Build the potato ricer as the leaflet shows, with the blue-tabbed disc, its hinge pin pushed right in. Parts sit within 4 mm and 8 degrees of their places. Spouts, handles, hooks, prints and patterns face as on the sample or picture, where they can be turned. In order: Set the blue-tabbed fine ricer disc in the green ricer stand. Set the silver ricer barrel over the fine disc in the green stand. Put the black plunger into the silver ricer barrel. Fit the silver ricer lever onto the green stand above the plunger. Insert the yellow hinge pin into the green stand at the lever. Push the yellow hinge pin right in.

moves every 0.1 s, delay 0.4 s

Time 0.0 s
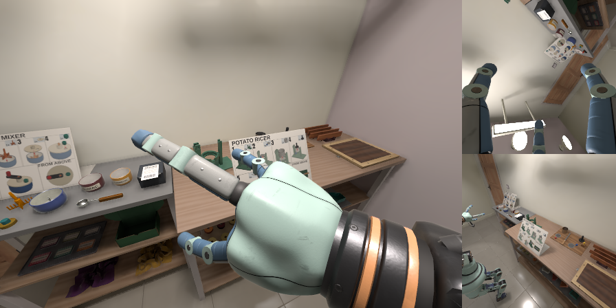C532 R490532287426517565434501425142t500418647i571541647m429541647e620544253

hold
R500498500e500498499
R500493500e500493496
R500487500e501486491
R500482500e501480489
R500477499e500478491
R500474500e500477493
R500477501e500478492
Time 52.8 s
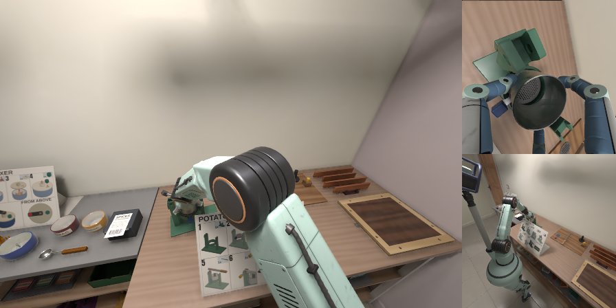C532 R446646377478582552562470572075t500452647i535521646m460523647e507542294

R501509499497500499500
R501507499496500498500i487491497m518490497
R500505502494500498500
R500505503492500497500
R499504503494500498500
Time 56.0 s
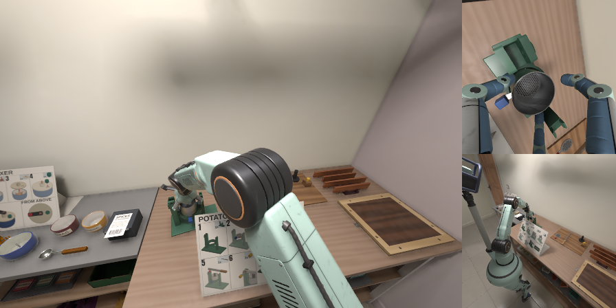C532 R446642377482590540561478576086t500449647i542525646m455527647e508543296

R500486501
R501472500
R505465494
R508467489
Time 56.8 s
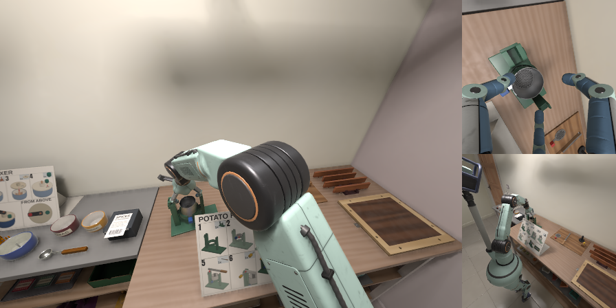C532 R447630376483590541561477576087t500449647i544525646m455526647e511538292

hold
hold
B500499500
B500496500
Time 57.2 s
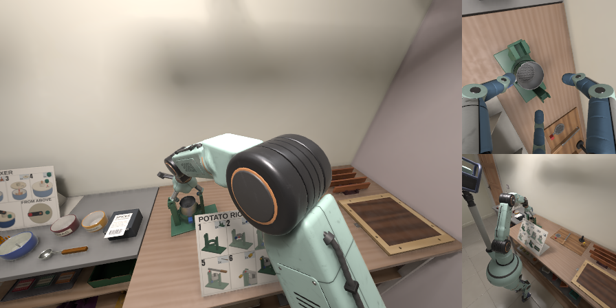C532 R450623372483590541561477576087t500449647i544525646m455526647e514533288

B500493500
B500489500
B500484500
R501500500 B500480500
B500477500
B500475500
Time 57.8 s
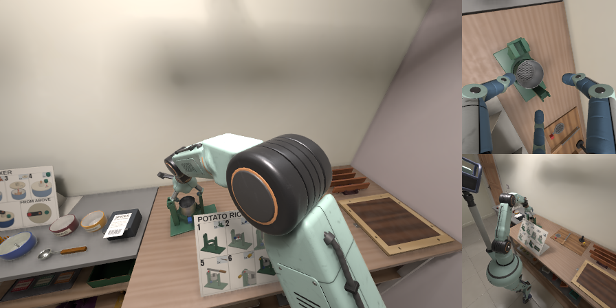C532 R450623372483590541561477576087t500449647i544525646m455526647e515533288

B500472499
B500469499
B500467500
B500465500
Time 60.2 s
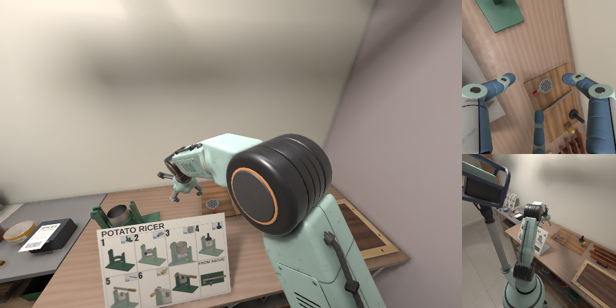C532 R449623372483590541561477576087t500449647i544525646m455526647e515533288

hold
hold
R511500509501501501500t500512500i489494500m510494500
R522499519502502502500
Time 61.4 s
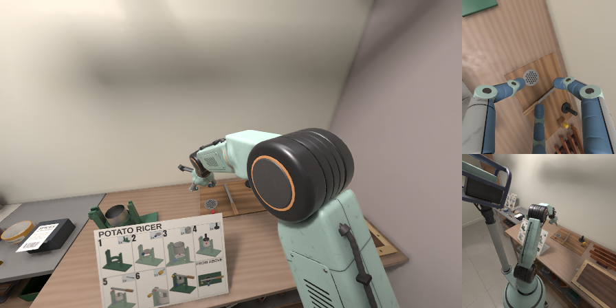C532 R464623385480586548566476571054t500466647i530518646m469518647e522532291

R540506533503505500500t500504499i495497498m505497498
R539506533501505499500t500498501i501501501m498501501
R539507533499504498500
R539509533496504498500
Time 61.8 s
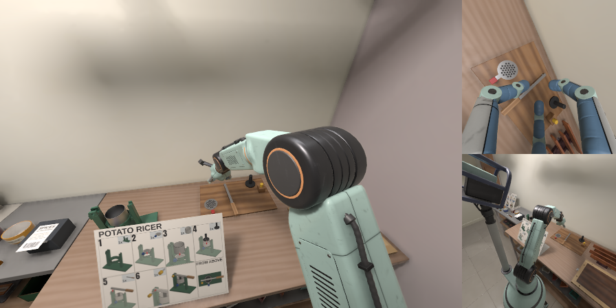C532 R484624402480579559572471563036t500475646i523513646m478513646e528533296

R539511533494504498500
R538512533493504498500
R537515533492504498500
R536518532491504498500
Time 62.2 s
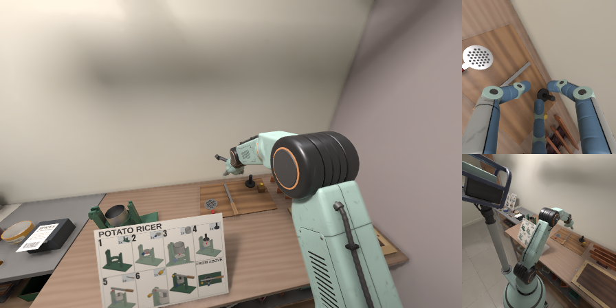C532 R501627416485578561576470558034t500475646i521512646m479512646e533538305

R534523530490504498500
R532528528491504498500
R523532521494504499500
R513532512496504500500
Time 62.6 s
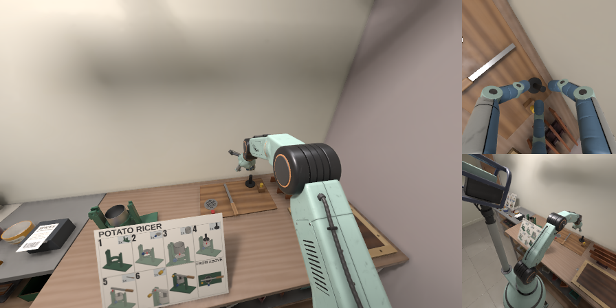C532 R517633431490584553578474557036t500474647i522513646m478513647e538551317

R506523506
R502514502
R500506501
R500503500
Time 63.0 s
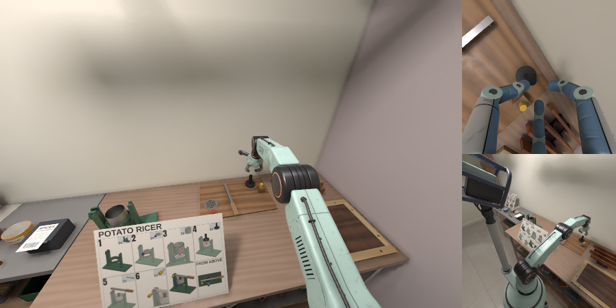C532 R530645442495591541581479555036t500474647i522513646m478513647e542575330

hold
hold
hold
R496510501500499500500
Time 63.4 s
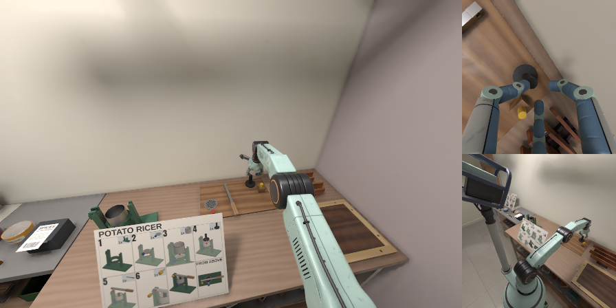C532 R532652443496592539582480554036t500474647i522513646m478513647e543583333

R493520502
R494521502
R498514501
R500509500
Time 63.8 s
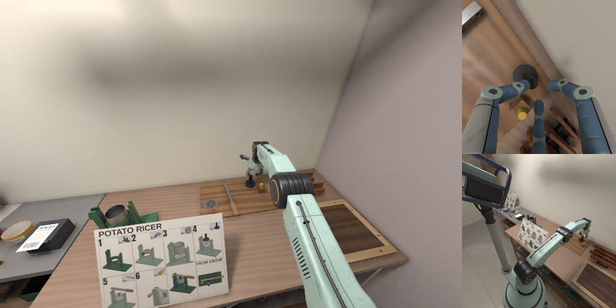C532 R532653443496592540582480554036t500474647i522513646m478513647e543582333

R500505500
hold
hold
hold
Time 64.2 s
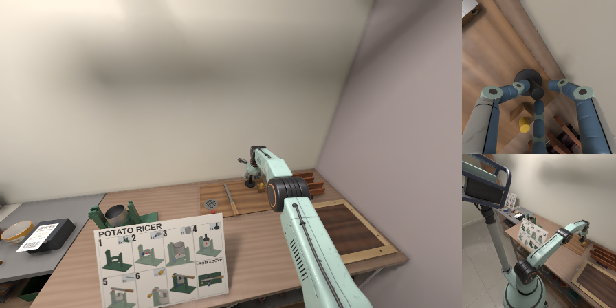C532 R530660444496592540582480554036t500474647i522513646m478513647e542588334

Rt500505500i496498500m504498500
hold
Rt500505500i496498500m505497500
Rt500505500i496497500m505497500
Rt500501500i496497500m505497500
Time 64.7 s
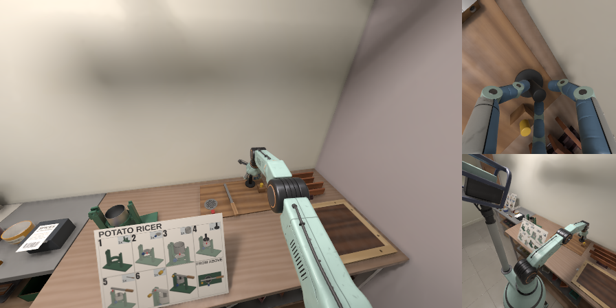C532 R530662444496592540582480554036t500474647i522513646m478513647e542588334

Rt500499500i496497500m505497500
Ri496498500m501500500
Rt500502499i499499499m502499498
Rt500508497i493496496m508495495
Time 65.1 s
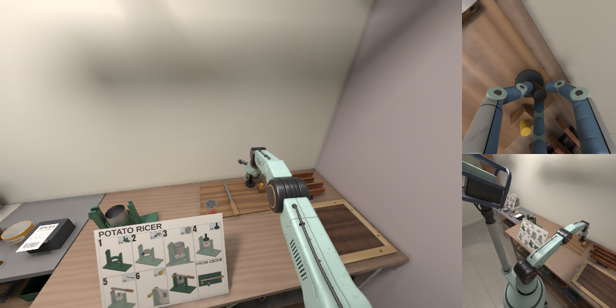C532 R530662444496592540582480554025t500480647i518511647m482510647e542588334

Rt500511495i488494493m513492493
Rt500510496
Rm512493494
hold
hold
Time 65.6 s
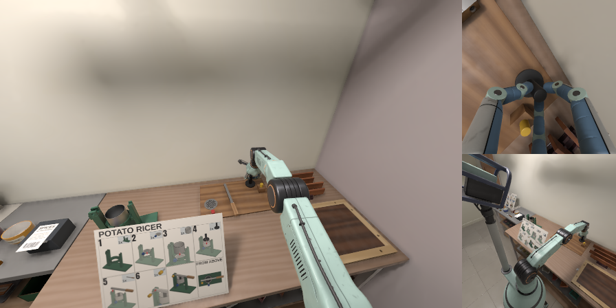C532 R530662444496592540582480554021t500480646i515508646m485509646e542588334

R501488500
R501475498
R500462494m513493494
R500457490
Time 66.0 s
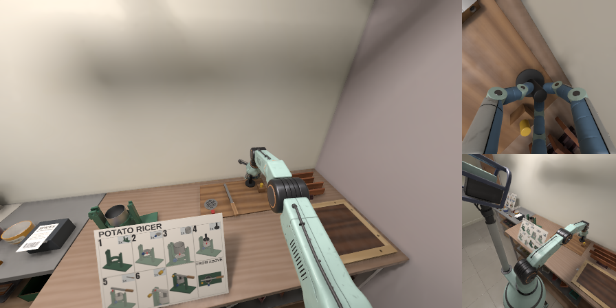C532 R530662444496592540582480554019t500482646i514508646m486509646e542588334

R501462488t500511496i488493494m514492493
R502470488t500512495i486492493m516491491
R501482492t500513494i485492492m516490490
R500490496
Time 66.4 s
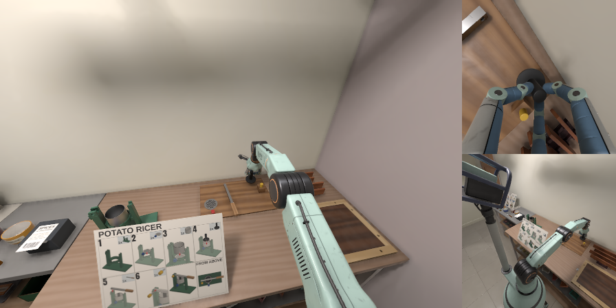C532 R530650442496592540582480554019t500481646i514508645m486509646e542581332

R500495498
hold
R500499499
R500499499
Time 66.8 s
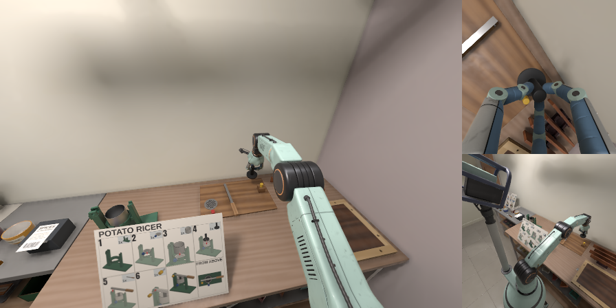C532 R531639438496592540582480554018t500482646i514507646m486509646e542569328

hold
hold
hold
B500503500
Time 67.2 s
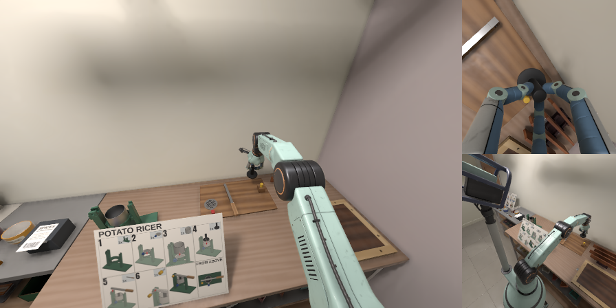C532 R531638438496592540582480554018t500482646i514507646m486509646e542568327

B500507500
B500512500
B500516500
Ri486493493 B500520500
B500524500
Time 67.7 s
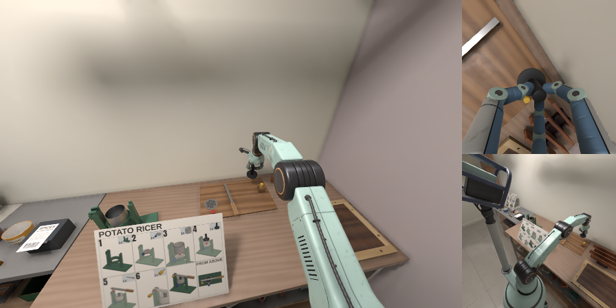C532 R531638437496592540582481554018t500482646i514507646m486509646e542567327

B500528500
B500531500
B500534500
B500535500
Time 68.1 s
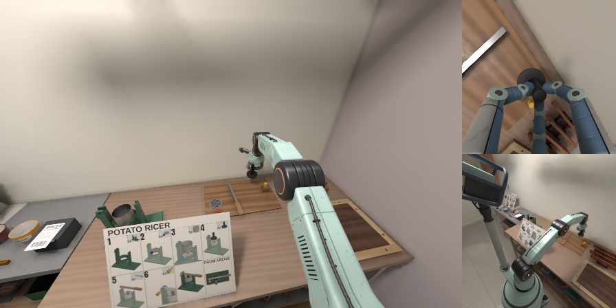C532 R531638437496592540582480554018t500482646i514508646m486509646e543567327

B500537500
B500537500
B501537500
B501537500
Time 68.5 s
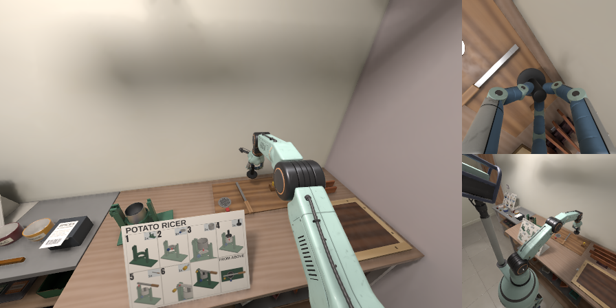C532 R531638438496592540582480554018t500482646i514508646m486509646e544567328

B500535500
B500533500
B500531500
B500528500
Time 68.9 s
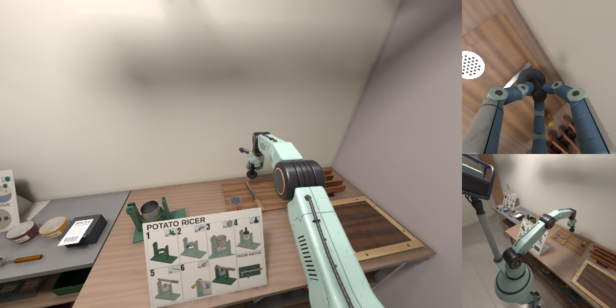C532 R531638438496592540582480554018t500482646i514508646m486509646e544567328

B500525500
B500521500
B500517500
B500512500
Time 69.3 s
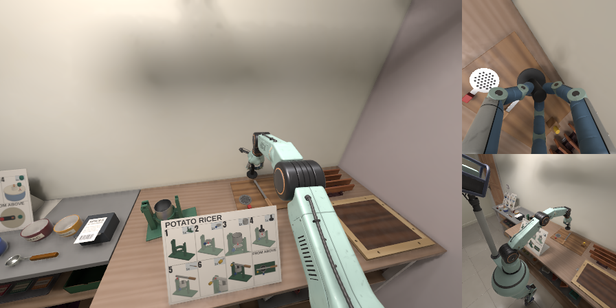C532 R531638438496592540582480554018t500482646i514508646m486509646e544567328

B500508500
hold
hold
hold
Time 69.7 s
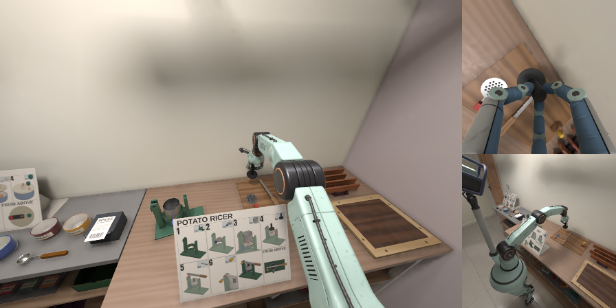C532 R531638438496592540582480554018t500482646i514508646m486509646e543567327

R489493492500499500500
R475486484500497500500
R465479478500496500500
R460478474500495500500
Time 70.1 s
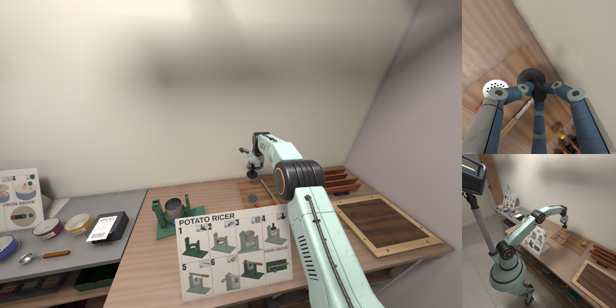C532 R531638438496592540582480554018t500482646i514508646m486509646e542567327

R457477473500495500500
R457478472499495500500
R457479472499494500500
R457479472500494500500t500514493i487494493
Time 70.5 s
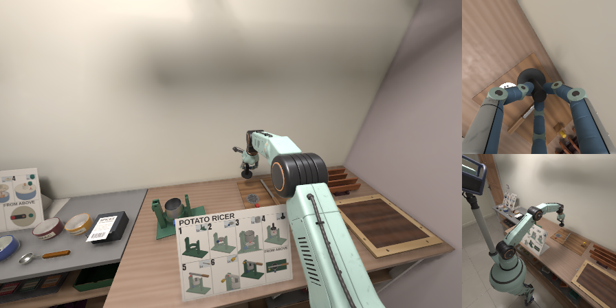C532 R520632430494592540579480558018t500482646i514508646m486509646e539559323

R457479472500495501500
R457480472499495501500
R457482472499495500500
R457483472500495500500
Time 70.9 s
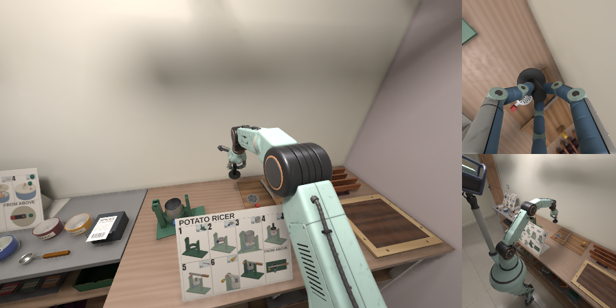C532 R501622418491592539574480564018t500482646i514508646m486509646e532548313

R456483473500495500500
R456483472499494500500
R455484472499494500500
R456486472500495501500
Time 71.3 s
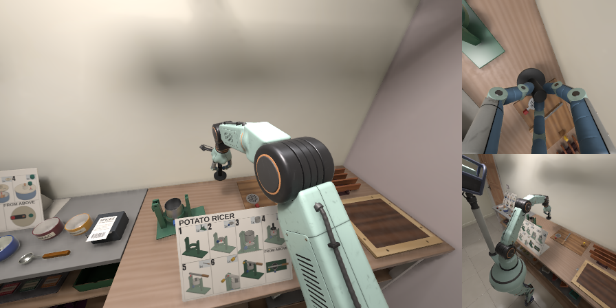C532 R482614405488592538569480570018t500482646i514508646m486509646e526541305

R455489471500495501500
R454491470500495500500
R453495470500494500500
R455500472500494500500
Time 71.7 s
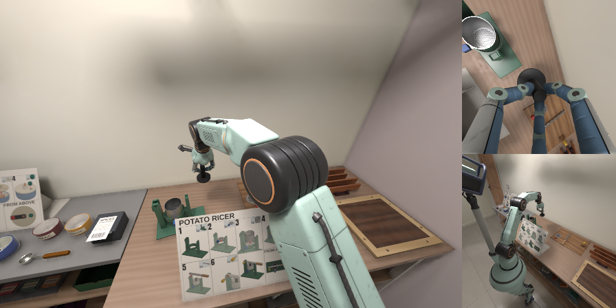C532 R463607393485592537563480575018t500482646i514508646m486509646e519538298

R462511476500495501500
R471521480499496501500
R483520489499497500500
R494514496500498500500
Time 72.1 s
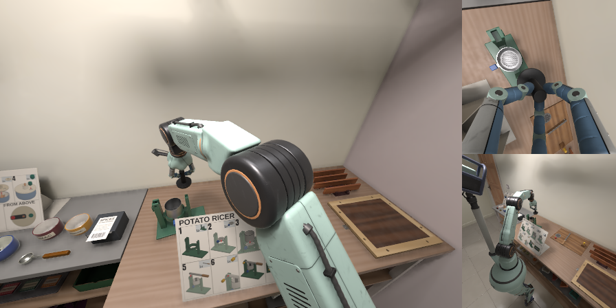C532 R443604380482592536557480580018t500482646i514508646m486509646e512538293

R500508500
R501503500
hold
hold
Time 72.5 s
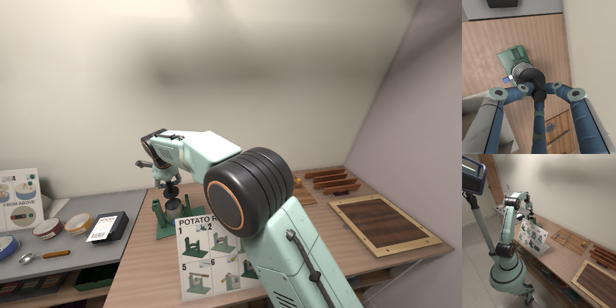C532 R432612373480592534552481583018t500482646i514508646m486509646e506540292

hold
R498506500497503499500
R496514500495506498500
R495522500494507498500
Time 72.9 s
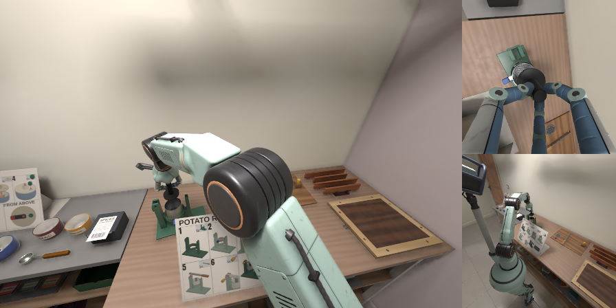C532 R432614373480592534552481583018t500482646i514508646m486509646e506541292

R495524500495505498500
R498519500
R500511500499501500500
R501505499
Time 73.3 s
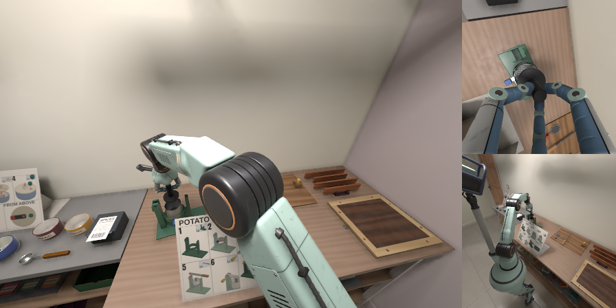C532 R431618372483594531556484581018t500482646i514508646m486509646e503544293

R500502499
hold
R500500500i488494494m517489489
hold
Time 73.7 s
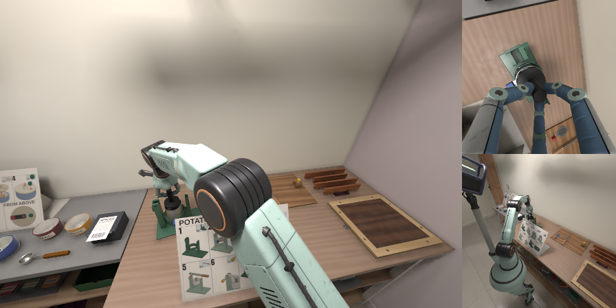C532 R430625373486595527559486579018t500482646i514508646m486509646e500549296

hold
R500500500501496498500
R501502500501492497500
R501504500501491497500
R501506500501491498500
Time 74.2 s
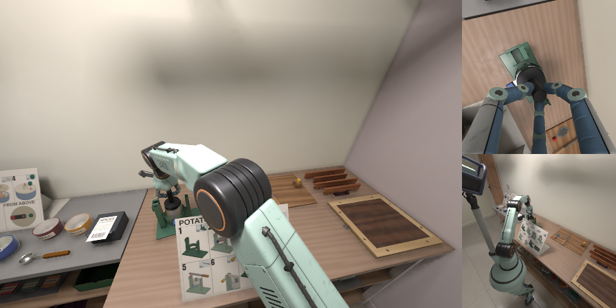C532 R430626372486595527559486579018t500482646i514508646m486509646e500549296

R501509500500494499500
R501512500
R500517500
R500520500
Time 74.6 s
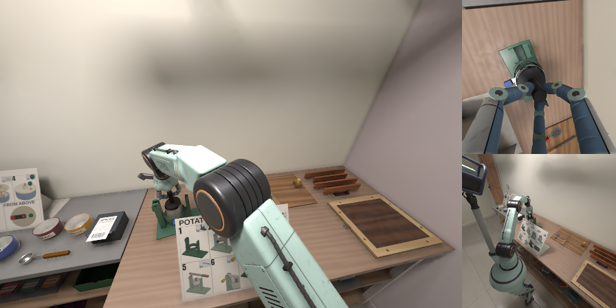C532 R430627372486595527549483585018t500482646i514508646m486509646e500549296

R500521500
R500520500
R501515500
R501509500
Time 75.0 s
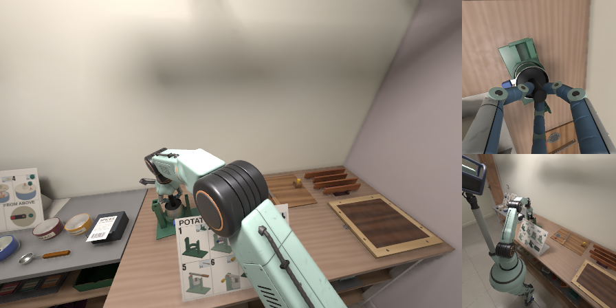C532 R430634372486595527546483587018t500482646i514508646m486509646e499551297

R500505500
R500502500
R500500500
hold
